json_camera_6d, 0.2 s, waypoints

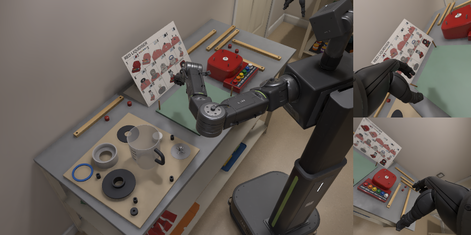R 552 -501 1473, 2 67 74, -69 -53 49, 81, tips 13 -10 103, 18 89 104, 3 90 105, -11 90 102, -24 88 86. L 37 -140 1456, 1 67 74, 41 67 -61, 47, tips 13 -10 105, 20 -69 105, 5 -69 105, -8 -34 56, -18 -33 50. Base. Camera 2051, -1 -67 -74
{"right": {"position": [0.552, -0.501, 1.473], "rotation": [-0.721, 0.521, -0.457, -0.693, -0.527, 0.492], "gripper": 0.081, "thumb": [0.013, -0.010, 0.103], "index": [0.018, 0.089, 0.104], "middle": [0.003, 0.090, 0.105], "ring": [-0.011, 0.090, 0.102], "little": [-0.024, 0.088, 0.086]}, "left": {"position": [0.037, -0.140, 1.456], "rotation": [0.912, -0.312, 0.267, 0.410, 0.674, -0.614], "gripper": 0.047, "thumb": [0.013, -0.010, 0.105], "index": [0.020, -0.069, 0.105], "middle": [0.005, -0.069, 0.105], "ring": [-0.008, -0.034, 0.056], "little": [-0.018, -0.033, 0.050]}, "base": [0.000, 0.000, 0.000]}

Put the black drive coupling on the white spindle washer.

{"right": {"position": [0.552, -0.501, 1.473], "rotation": [-0.721, 0.520, -0.457, -0.692, -0.528, 0.492], "gripper": 0.081, "thumb": [0.013, -0.010, 0.103], "index": [0.018, 0.089, 0.104], "middle": [0.003, 0.090, 0.105], "ring": [-0.011, 0.090, 0.102], "little": [-0.024, 0.088, 0.086]}, "left": {"position": [0.002, -0.097, 1.403], "rotation": [0.832, -0.417, 0.366, 0.555, 0.611, -0.564], "gripper": 0.047, "thumb": [0.013, -0.010, 0.104], "index": [0.020, -0.069, 0.105], "middle": [0.005, -0.069, 0.105], "ring": [-0.008, -0.034, 0.055], "little": [-0.018, -0.033, 0.051]}, "base": [0.000, 0.000, 0.000]}
